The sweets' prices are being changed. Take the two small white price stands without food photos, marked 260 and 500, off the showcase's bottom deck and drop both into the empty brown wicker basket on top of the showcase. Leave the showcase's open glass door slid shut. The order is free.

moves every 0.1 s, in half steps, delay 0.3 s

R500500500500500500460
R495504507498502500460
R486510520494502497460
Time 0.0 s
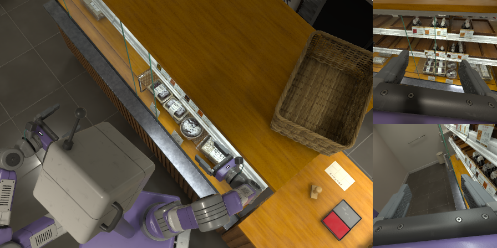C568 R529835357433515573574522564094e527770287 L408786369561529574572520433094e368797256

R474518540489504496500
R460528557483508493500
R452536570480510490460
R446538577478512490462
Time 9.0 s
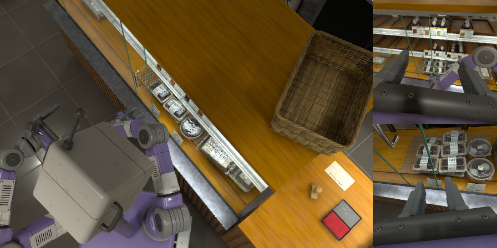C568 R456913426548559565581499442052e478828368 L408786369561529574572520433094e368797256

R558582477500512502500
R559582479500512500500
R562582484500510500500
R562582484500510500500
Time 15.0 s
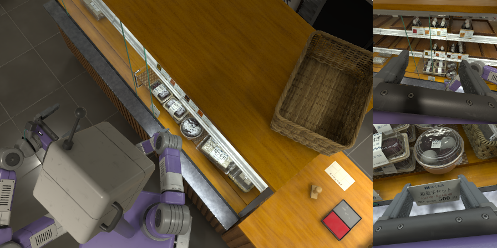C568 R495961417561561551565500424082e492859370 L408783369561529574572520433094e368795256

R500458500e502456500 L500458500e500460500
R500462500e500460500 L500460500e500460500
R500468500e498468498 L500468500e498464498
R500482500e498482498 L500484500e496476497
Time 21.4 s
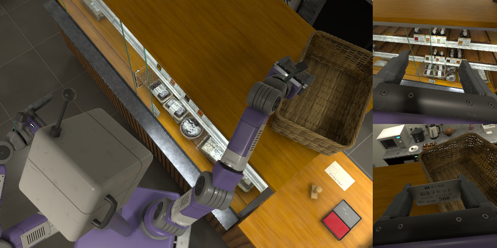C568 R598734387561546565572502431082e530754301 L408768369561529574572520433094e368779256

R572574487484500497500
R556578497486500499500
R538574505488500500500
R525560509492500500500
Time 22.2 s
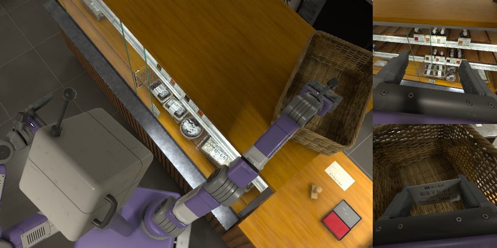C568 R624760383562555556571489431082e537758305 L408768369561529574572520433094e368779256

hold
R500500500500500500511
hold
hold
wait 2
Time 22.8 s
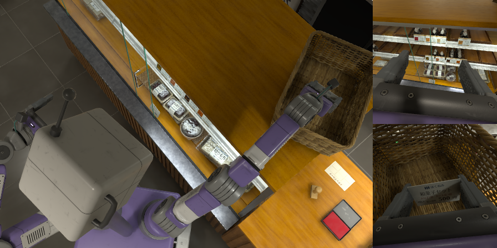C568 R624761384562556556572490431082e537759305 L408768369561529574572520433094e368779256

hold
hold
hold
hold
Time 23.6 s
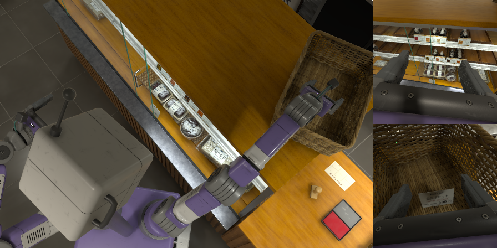C568 R624759383562556555572490431093e537759305 L408768369561529574572520433094e368779256

R433428511509494494500
R417438518511490494500
R404454522509486496500
R397470525507482497500
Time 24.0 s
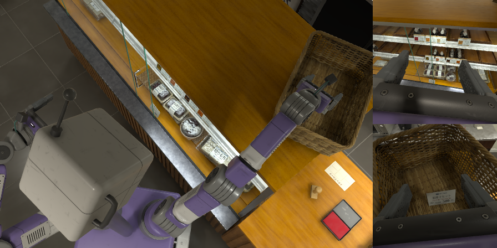C568 R615747384562552559573491432093e534756303 L408768369561529574572520433094e368779256

R393484526504478499500
R391496528502476498500
R391506526502476498500
R390512523502476500500
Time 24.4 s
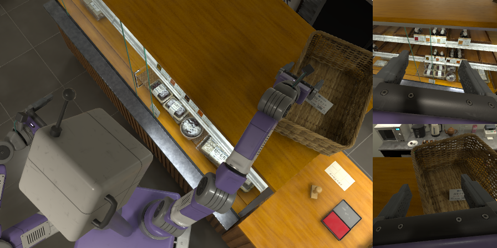C568 R594738389556546569580492440093e527752295 L408768369561529574572520433094e368779256

R390516523500474500500
R391520524498474500500
R392524522498474500500
R392526522498474500500
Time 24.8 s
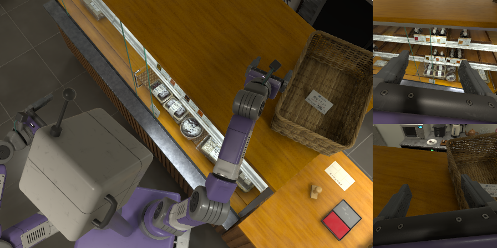C568 R569739395543544579589492456093e523751286 L408768369561529574572520433094e368779256

R392528520498474502500e488498488
R393530518498472502500
R393536518498472502500
R393538518497474504500
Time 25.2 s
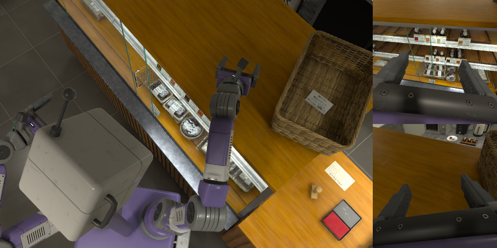C568 R542745400524545586597491477093e521751282 L408768369561529574572520433094e368779256

R395540516497474504500
R395542516497472504500
R398546513495474503500
R398550511495474505500
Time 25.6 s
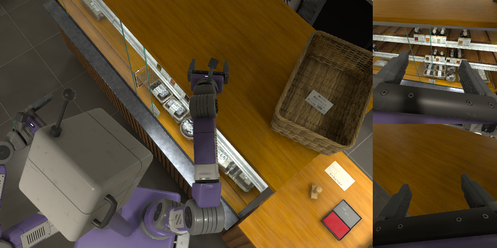C568 R521753404508547588600492495093e521751282 L408768369561529574572520433094e368779256

R400552511495474505500
R404558512495476505500
R408564511495478507500
R412570511493478507500
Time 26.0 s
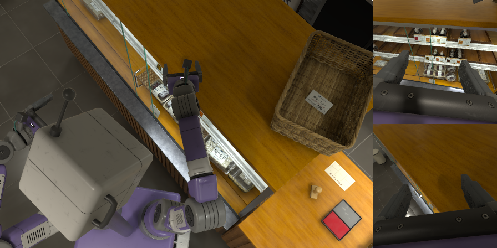C568 R498763407489549586599496515093e522751286 L408768369561529574572520433094e368779256

R420576513491480506500
R428582515491482506500
R438588516491484504500
R445594520491488504500
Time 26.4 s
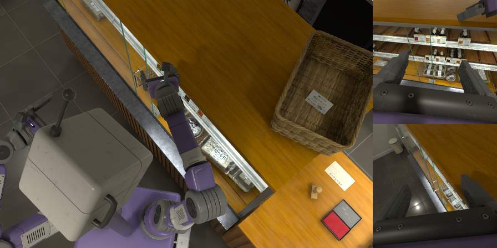C568 R478778409472553580595501532093e522751294 L408768369561529574572520433094e368779256

R455598524491490504500
R462598525491492502460
R470600527492496500460
R476602528492496500460
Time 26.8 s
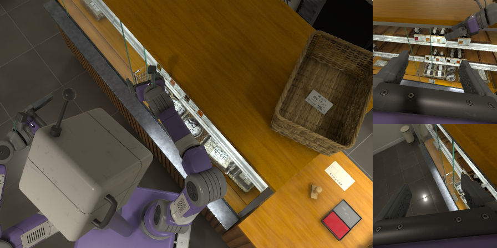C568 R463801414461558572590508542093e522752308 L408768369561529574572520433094e368779256

R484602531494498501500
R490602533494500501460
R492602531494500501460
R498602530496502501462
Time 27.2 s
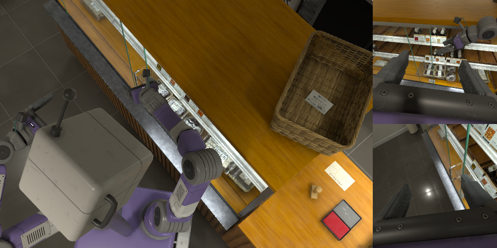C568 R458821420459561567589511544081e517756323 L408768369561529574572520433094e368779256

R502602531498504502500
R506602530497504504500
R511602529499504504500
R515602529501506504500e465554563
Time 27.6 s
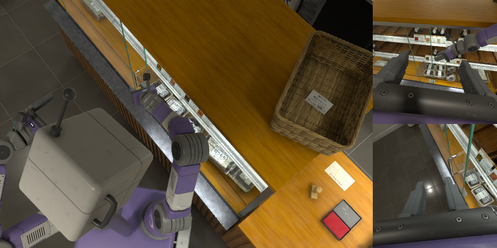C568 R457847428459564565589514543021e506762337 L408768369561529574572520433094e368779256

R515600527501506506500e476562562
R522602525503506507500
R524602521505506507500
R524600521506506509500
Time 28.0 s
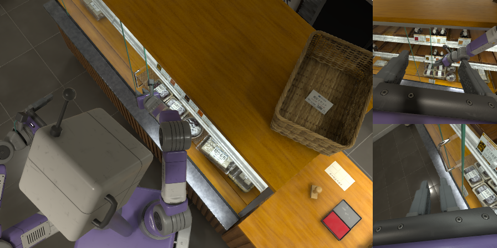C568 R459867433459563566590517540021e498774351 L408768369561529574572520433094e368779256

R527600519506506511500
R531600516508506512500
R534596513509506514500
R537594511511506516500
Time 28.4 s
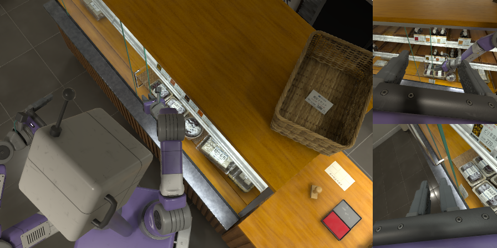C568 R464890438458557570590522537021e496793364 L408768369561529574572520433094e368779256

R537590509511506516500
R536582505511506514500
R528562503510504512500
R520540502506502509500
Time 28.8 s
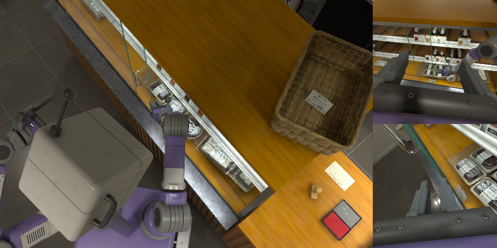C568 R472912441455547576589529535021e503817371 L408768369561529574572520433094e368779256

R510518500503502505500
hold
hold
R500500500
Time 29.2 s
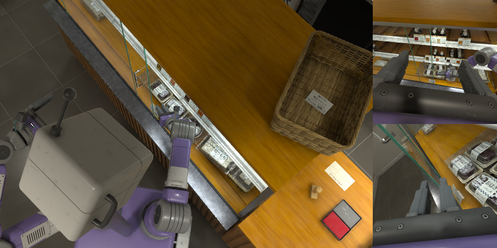C568 R478924442454539580587534534021e507830371 L408768369561529574572520433094e368779256

R500506500e494506501 L500506500e500506500
R500518500e494516501 L500516500e500518500
R498530500e498528500 L500528500e500530500
R500538500e500538500 L500538500e500538500
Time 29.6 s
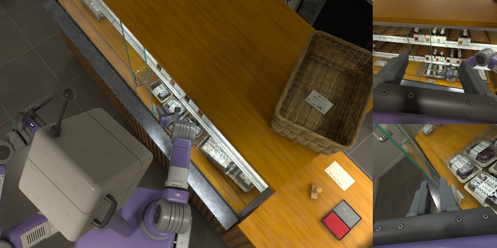C568 R478924442454538580588535534021e507831371 L408769369561529574572520433094e368780256

R500546500e500546500 L500548500e500542498
R500550500e500550500 L500550500e498544498
R500544500e500544500 L500544500e500542500
R500542500e500542500 L500542500e500542500
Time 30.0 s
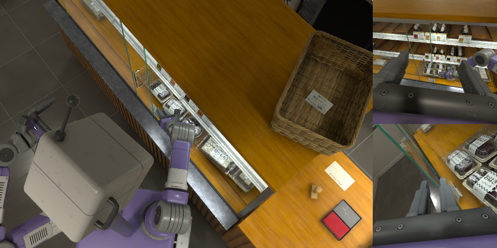C568 R478933442454538580588535534021e507839371 L408778369561529574572520433094e368788256

R500542500e500542500 L500542500e500540500
R500538500e500540500 L500540500e500538500
R500538500e500538500 L500538500e500538500
R500538500e500538500 L500536500e500538500
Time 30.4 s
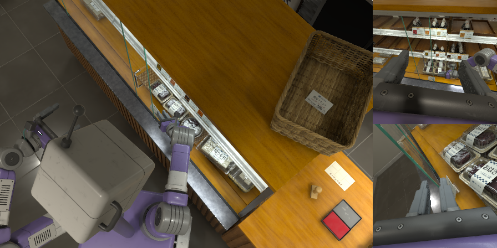C568 R478943442454538580588535534021e507849371 L408787369561529574572520433094e367797256

R500538500e500538500 L500538500e500538500
R500538500e500538500 L500540500e500538500
R500538500e500538500 L500538500e500538500
R500536500e500538500 L500536500e502538500
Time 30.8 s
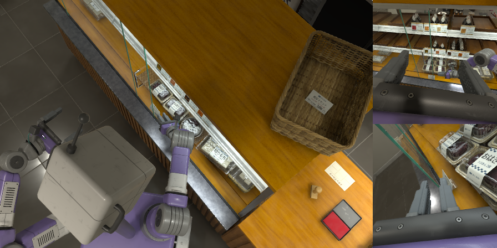C568 R478952442454538580588535534021e507858371 L408797369561529574572520433094e367806256

R500538500e500540500 L500540500e502540500
R500542500e500542500 L500542500e500542500
R500540500e500540500 L500540500e500540500
R500534500e500534500 L500532500e500536502
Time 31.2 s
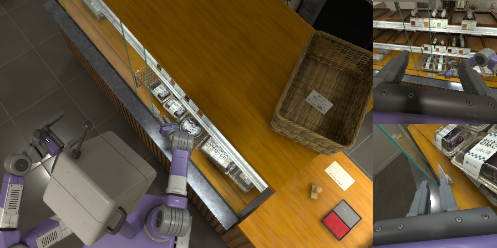C568 R478960442454538580588535534021e507866371 L408805369561529574572520433094e368815256

R500522500e500522500 L500522500e501530504
R500510500
L500502500
hold
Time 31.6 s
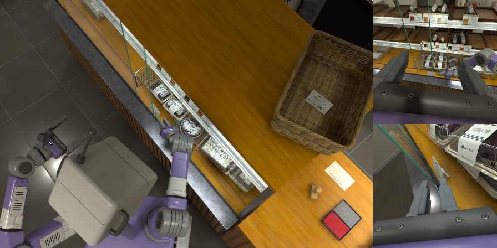C568 R478967442454538580588535534021e507874371 L408812369561529574572520433094e368823256

hold
hold
R498508512
R493516525
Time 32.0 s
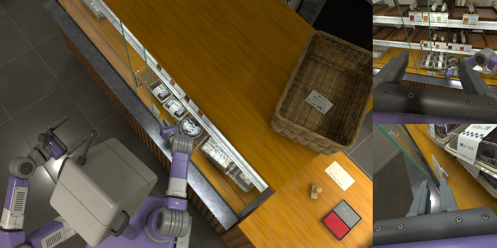C568 R478967442454538580588535534021e507874371 L408812369561529574572520433094e368823256

R488522540502500500500
R482528551
R481526547
R483520537
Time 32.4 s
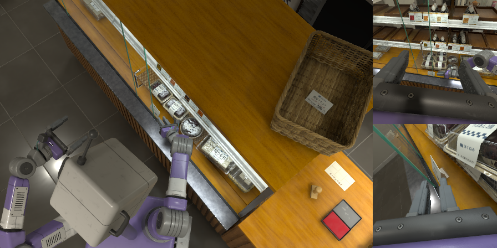C568 R476970447454538580587534534021e505879371 L408812369561529574572520433094e368823256

R486512528
R490508518
R494504511
R497502504
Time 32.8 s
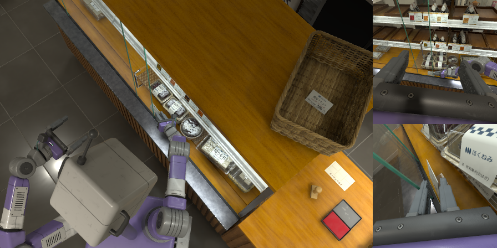C568 R472975457454538580587534534021e502889370 L408812369561529574572520433094e368823256

hold
R500500498500500498479
hold
hold
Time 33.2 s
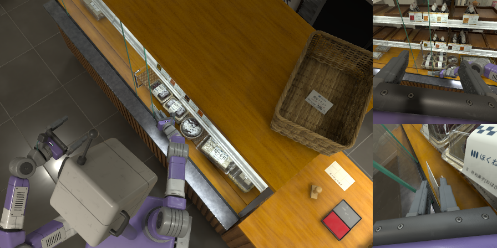C568 R471976458454538580587534534021e502891370 L408812369561529574572520433094e368823256

hold
hold
hold
R500504500
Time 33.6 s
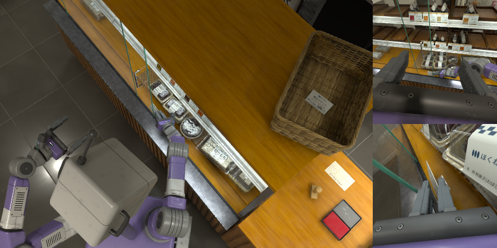C568 R471975458454538580588534534001e502890370 L408812369561529574572520433094e368823256

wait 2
R500498500500504500500
R502492498500508500500
R503482493500510500500
R509474485500510500500
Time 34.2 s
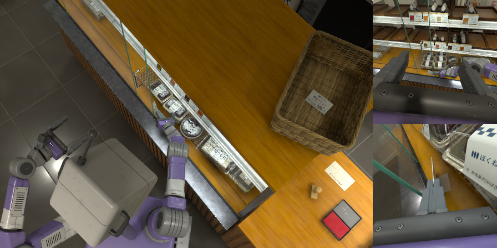C568 R472975458454538581588534534000e502890370 L408812369561529574572520433094e368823256

R518468471500510500500e500444508
R525462456500510500500e507436507
R535458437500508500500e518428503
R535456425500506500500e521428498
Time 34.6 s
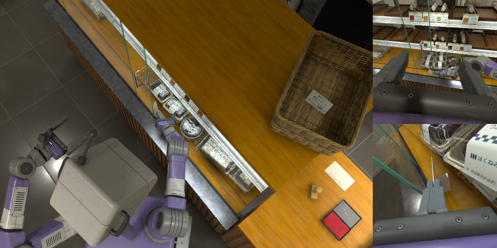C568 R473971455461538584590534527000e502881371 L408812369561529574572520433094e368823256

R508454426e505434497
R478458435
R468462457
R473478472
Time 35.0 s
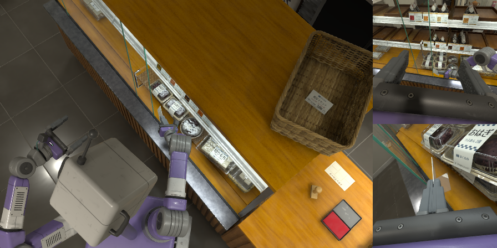C568 R479961438466538586592534522000e505865371 L408812369561529574572520433094e368824256

R484490487
hold
hold
hold
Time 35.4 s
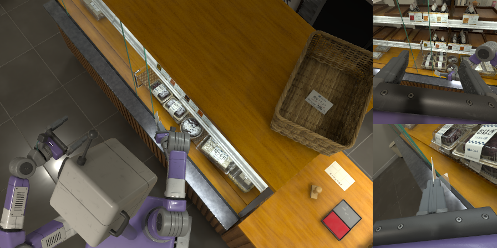C568 R474955431466538586592534522000e502859371 L408812369561529574572520433094e368823256

R500500500
R500494500e498494500 L500494500e500492500
R500482500e498482500 L500482500e500482500
R500470502e500470500 L500470500e500470500
R500460500e500460500 L500460500e500462500
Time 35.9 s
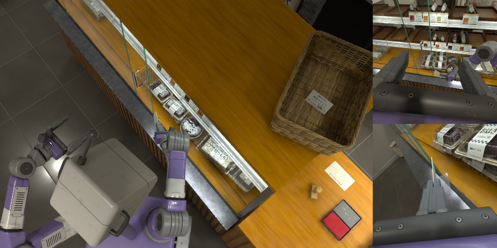C568 R474955431466538586592534522000e502858371 L408812369561529574572520433094e368823256

R500450500e500450498 L500450500e502456502
R500452500e500452498 L500452500e502456502
R500458500e500458500 L500460500e500458500
R500458500e500458500 L500458500e500458500
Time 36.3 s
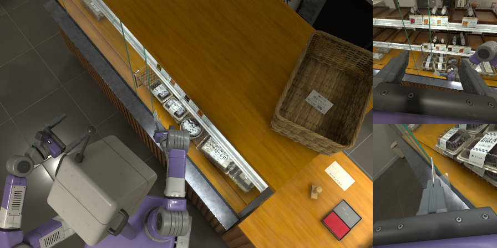C568 R474947431466538586592534522000e502849371 L408804369561529574572520433094e368815256

R500458500e500458500 L500458500e500458500
R500460500e500460500 L500460500e500458500
R500460500e500460500 L500460500e500460500
R500460500e500460500 L500460500e500460500
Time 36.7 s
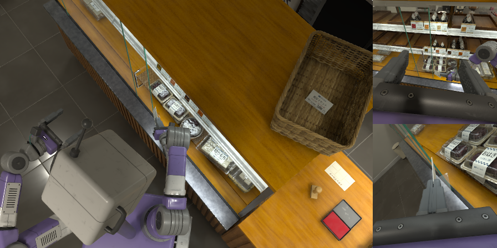C568 R474935431466538586592534522000e502839370 L408793369561529574572520433094e368805256

R498458500e500458500 L500458500e500460500
R500460500e500462500 L500462500e500460500
R500464500e500464500 L500464500e500462500
R500464500e500464500 L500462500e500462500
